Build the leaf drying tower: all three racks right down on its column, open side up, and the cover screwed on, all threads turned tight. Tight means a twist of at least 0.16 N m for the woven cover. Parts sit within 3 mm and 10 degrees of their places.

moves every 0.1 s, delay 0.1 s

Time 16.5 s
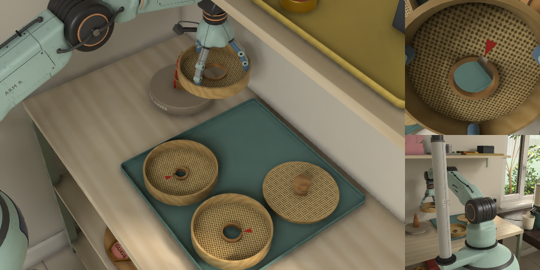C547 R509733534500600500545500589142t500419646i571543646m429544646e443659478

R466498538501454500500t500498500m491501496
R469502536501456501500
R474505531500461501500i510503495m490502496
R479509524500470500500t500496498
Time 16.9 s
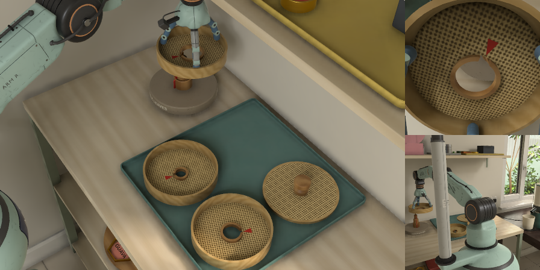C547 R495732550500600500479500598142t500421647i573544646m428542646e436659486

R485512516501482500500i510502494m490502495
R492513509501491500500t500495498m490503495
R498512503
R500507500i509502495m490504494
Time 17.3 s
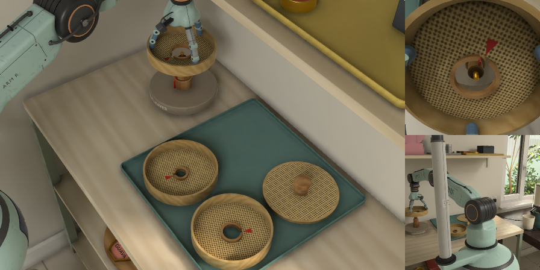C547 R490737557500600501456500590142t500420647i573542645m428541646e433663491

R500503500
hold
Rm490505495
Ri509504496m490505495
hold
Rt500495498m490506494
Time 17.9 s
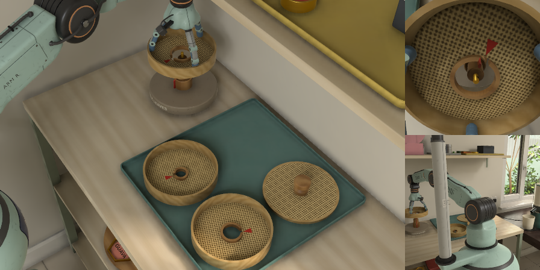C547 R490738557500600501456499590142t500421647i574541645m427541646e433664491

Ri508504496
hold
Rt500494498i508504496
hold
Rm490506495
hold
Ri508504495
R500502500t500493497
R501511502i507504495
R501521504m490507494
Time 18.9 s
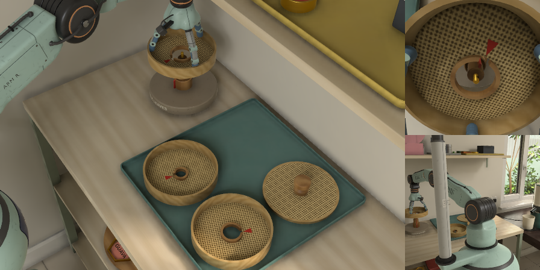C547 R490739557500600501456499590142t500421647i573542645m427541646e433664491

R500529504500500499500t500492497
R500530502
R500525500m491506494
R500519499
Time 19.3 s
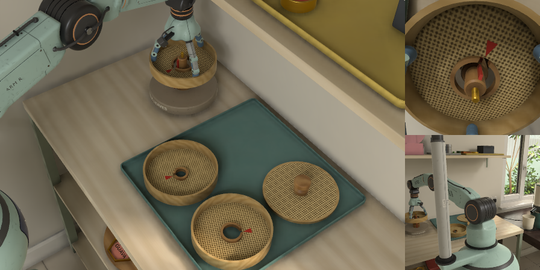C547 R490750558501600501456500590142t500421647i572541645m426542646e434670493

R500508500i509505496
R500502500
Ri509506496m492507494
hold
